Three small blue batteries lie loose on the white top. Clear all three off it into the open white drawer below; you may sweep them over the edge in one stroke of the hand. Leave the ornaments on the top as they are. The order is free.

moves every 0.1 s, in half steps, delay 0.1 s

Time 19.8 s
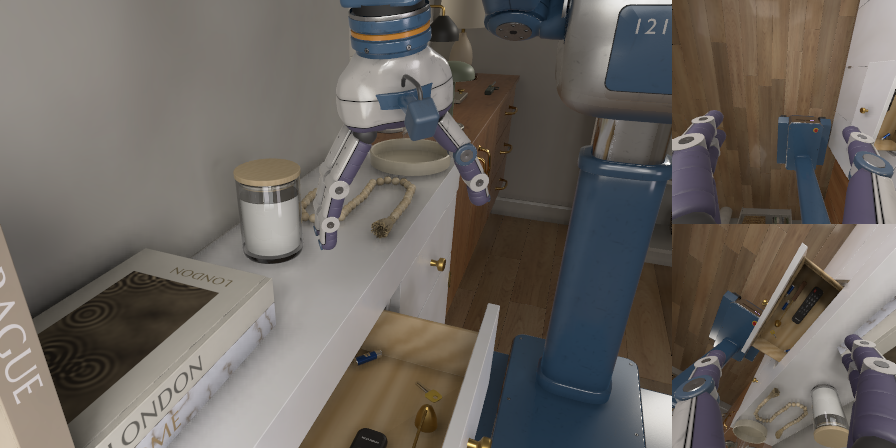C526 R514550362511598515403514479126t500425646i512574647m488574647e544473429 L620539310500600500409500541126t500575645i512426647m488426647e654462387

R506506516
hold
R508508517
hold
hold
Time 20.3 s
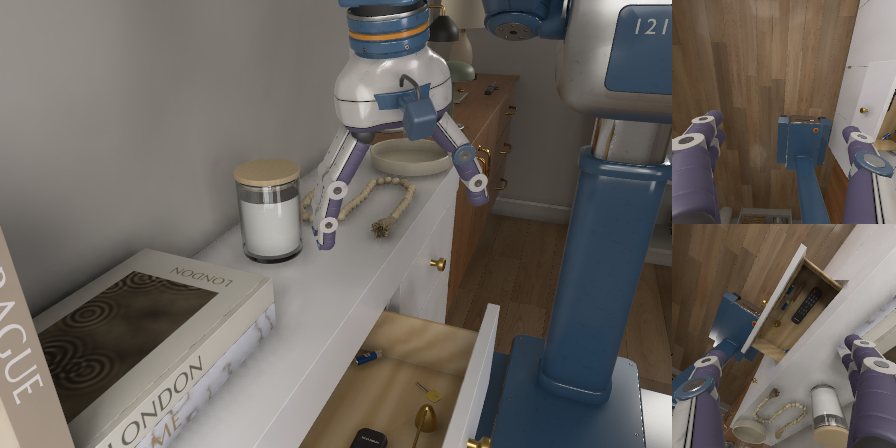C526 R514550362511598515403514479126t500425646i512574647m488574647e544473429 L620539310500600500409500541126t500575645i512426647m488426647e654462387

hold
hold
hold
hold
hold
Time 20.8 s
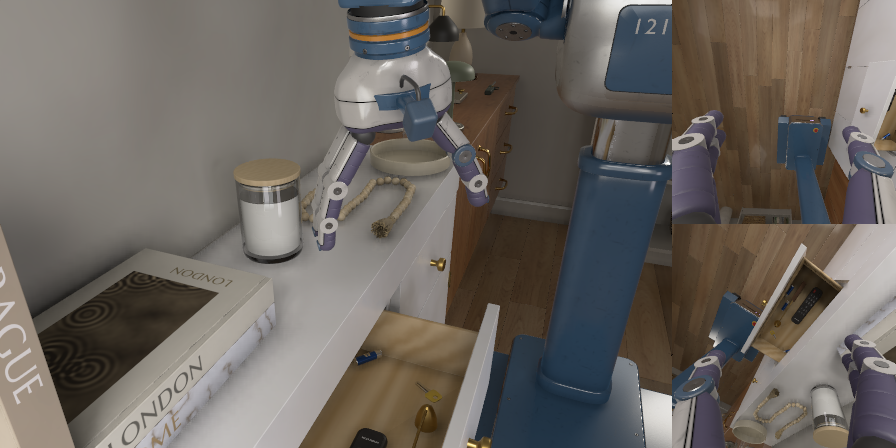C526 R514550362511598515403514479126t500425646i512574647m488574647e544473429 L620539310500600500409500541126t500575645i512426647m488426647e654462387

hold
hold
hold
hold
hold
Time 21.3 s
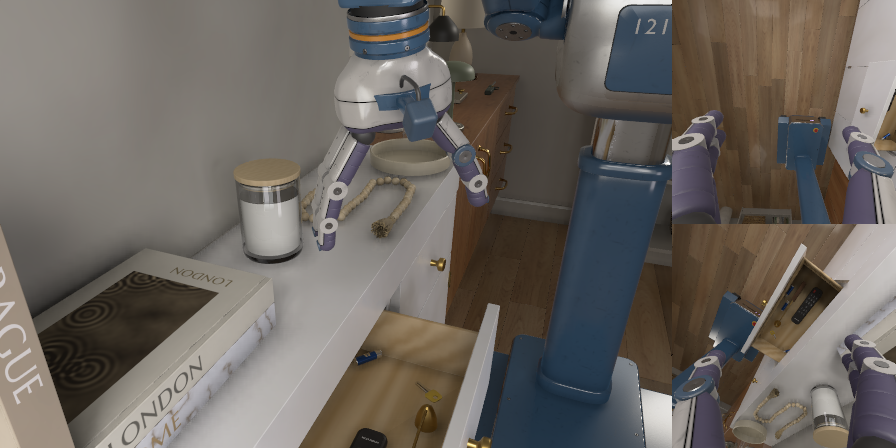C526 R514550362511598515403514479126t500425646i512574647m488574647e544473429 L620539310500600500409500541126t500575645i512426647m488426647e654462387

done
